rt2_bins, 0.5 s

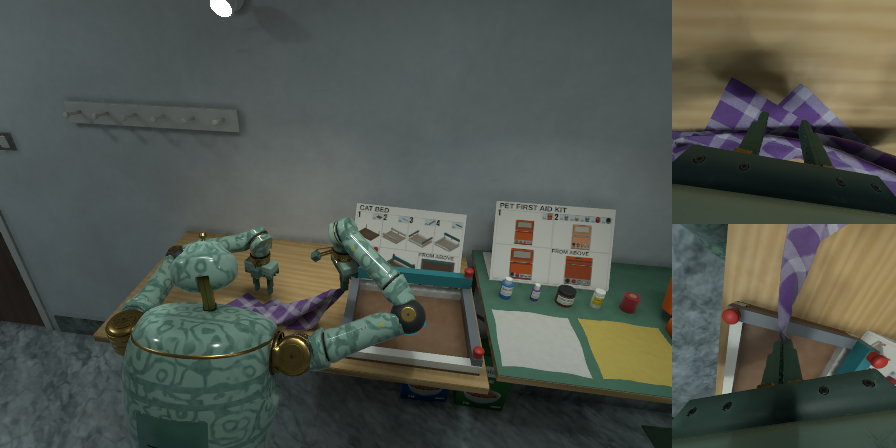R 425 -333 1000, 8 -1 -100, 86 50 7, 2. L 514 -31 876, -1 0 -100, -25 -97 0, 43. Base. Camera -599 -469 1834, 85 14 -51, 16 -99 0

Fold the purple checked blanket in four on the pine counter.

0 128 128 128 128 128 128 255 136 109 109 130 129 180 155 128 128 128
